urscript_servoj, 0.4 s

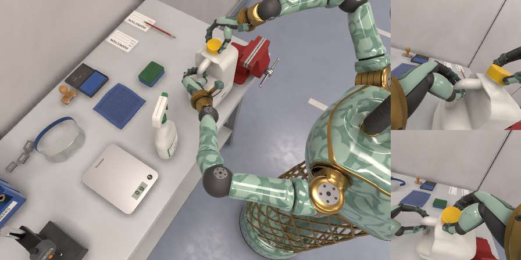R joints 133 31 52 88 97 41 -95, 531 -97 269, 15 47 -87, 95 -30 0, 40, tips 14 12 105, 18 65 105, 3 65 105. L joints 96 30 70 90 7 17 -11, 538 -24 205, 17 -91 -37, -98 -18 0, 19, tips 12 -23 104, 17 -53 105, 3 -56 105. Torso joints 773. Camera 219 460 969, 26 -36 -90, -83 -55 -2
servoj([2.3144, 0.5430, 0.9036, 1.5430, 1.6946, 0.7138, -1.6589]) # right
rq_move(128) # right
set_thumb([0.014, 0.012, 0.105]) # right
set_index([0.018, 0.065, 0.105]) # right
set_middle([0.003, 0.065, 0.105]) # right
servoj([1.6671, 0.5298, 1.2186, 1.5702, 0.1201, 0.2911, -0.1833]) # left
rq_move(196) # left
set_thumb([0.012, -0.023, 0.104]) # left
set_index([0.017, -0.053, 0.105]) # left
set_middle([0.003, -0.056, 0.105]) # left
set_torso([0.773])

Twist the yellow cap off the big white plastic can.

servoj([2.0333, 0.6271, 1.2415, 1.2232, 2.1021, 0.8567, -2.6128]) # right
rq_move(175) # right
set_thumb([0.014, 0.042, 0.096]) # right
set_index([0.017, 0.044, 0.100]) # right
set_middle([0.004, 0.055, 0.102]) # right
servoj([1.6673, 0.5287, 1.2180, 1.5717, 0.1210, 0.2930, -0.1831]) # left
rq_move(244) # left
set_thumb([0.015, -0.039, 0.099]) # left
set_index([0.017, -0.043, 0.101]) # left
set_middle([0.003, -0.051, 0.103]) # left
